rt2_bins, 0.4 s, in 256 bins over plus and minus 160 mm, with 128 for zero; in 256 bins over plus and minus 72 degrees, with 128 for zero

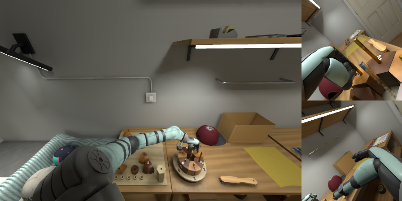R 316 -275 1076, 49 87 -2, 87 -49 7, 81, tips 13 -10 103, 18 89 104, 3 90 105. L 562 169 935, 18 -31 -93, -67 65 -35, 0, tips 18 -37 68, 13 -46 106, 5 -36 63. Base. Head 46 28. Camera 57 65 1539, 60 64 -48, 72 -69 -1

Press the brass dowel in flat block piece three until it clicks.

0 131 129 127 128 128 128 0 128 128 128 128 128 128 128 128 128 122 121 170 127 128 143 253 128 128 128 129 131 127 128 128 128 128 128 128 128 128
